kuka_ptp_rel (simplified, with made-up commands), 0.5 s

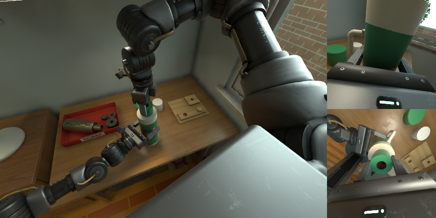R joints 118 25 -111 121 -69 18 -44, 448 -170 260, -1 0 -100, 75 -66 -1, 54. L joints 47 13 -96 93 16 0 -132, 451 -183 130, 24 -97 1, -97 -24 0, 82. Torso joints 746. Base. Camera 116 -42 658, 55 -35 -76, -54 -84 0

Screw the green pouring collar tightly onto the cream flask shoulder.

R: PTP_REL {A1 -0.93, A2 0.23, A3 1.26, A4 0.06, A5 -1.29, A6 -0.63, A7 59.12}
R: GRIP(44.5)
L: PTP_REL {A1 -0.01, A2 -0.05, A3 0.00, A4 -0.13, A5 -0.01, A6 0.07, A7 0.03}
L: GRIP(72.3)
